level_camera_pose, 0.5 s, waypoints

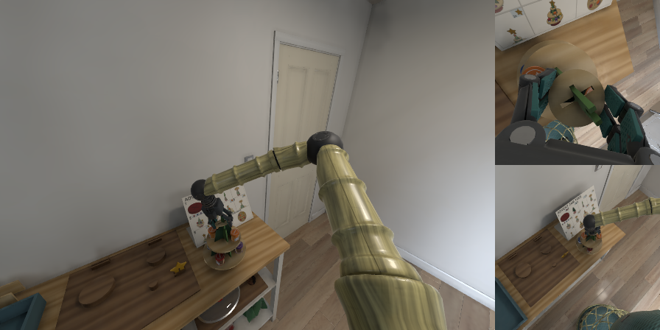R -122 580 626, 28 93 22, 96 -26 -11, 72. Camera 827, 0 40 92, 100 0 0
R470645407528593522596474489072

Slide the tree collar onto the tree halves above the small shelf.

R470646406518592536598487486063
